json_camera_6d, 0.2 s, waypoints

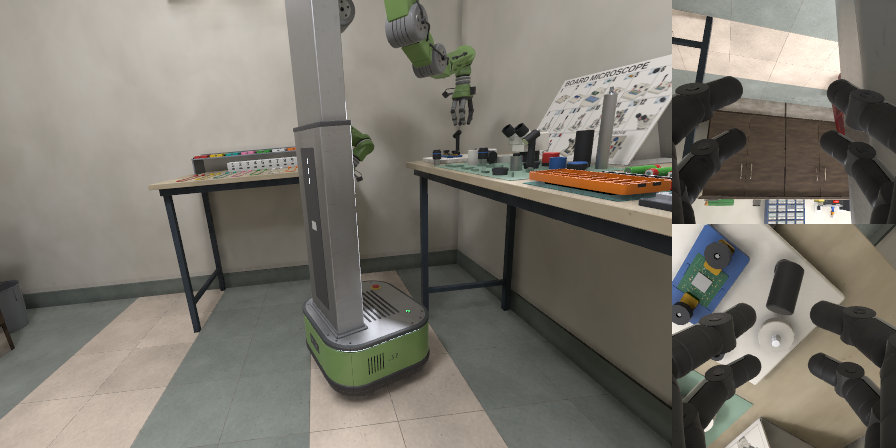R 548 -444 1355, 8 96 25, 70 -24 68, 31, tips 18 -24 146, 18 24 147, -18 24 146, -18 -24 146. L -22 -145 1386, -58 82 1, 31 22 -93, 50, tips 18 33 147, 18 -33 147, -18 -33 147, -18 33 147. Base. Camera 943, -8 -96 -26
{"right": {"position": [0.548, -0.444, 1.355], "rotation": [-0.712, -0.122, 0.692, 0.698, -0.236, 0.676], "gripper": 0.031, "thumb": [0.018, -0.024, 0.146], "index": [0.018, 0.024, 0.147], "middle": [-0.018, 0.024, 0.146], "ring": [-0.018, -0.024, 0.146]}, "left": {"position": [-0.022, -0.145, 1.386], "rotation": [0.757, 0.533, 0.379, 0.306, 0.223, -0.925], "gripper": 0.050, "thumb": [0.018, 0.033, 0.147], "index": [0.018, -0.033, 0.147], "middle": [-0.018, -0.033, 0.147], "ring": [-0.018, 0.033, 0.147]}, "base": [0.000, 0.000, 0.000]}

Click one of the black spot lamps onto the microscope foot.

{"right": {"position": [0.550, -0.424, 1.360], "rotation": [-0.717, -0.120, 0.687, 0.693, -0.235, 0.682], "gripper": 0.031, "thumb": [0.018, -0.023, 0.146], "index": [0.018, 0.024, 0.147], "middle": [-0.018, 0.024, 0.146], "ring": [-0.018, -0.024, 0.146]}, "left": {"position": [-0.021, -0.146, 1.386], "rotation": [0.757, 0.533, 0.379, 0.306, 0.223, -0.925], "gripper": 0.050, "thumb": [0.018, 0.033, 0.147], "index": [0.018, -0.033, 0.147], "middle": [-0.018, -0.033, 0.147], "ring": [-0.018, 0.033, 0.147]}, "base": [0.000, 0.000, 0.000]}
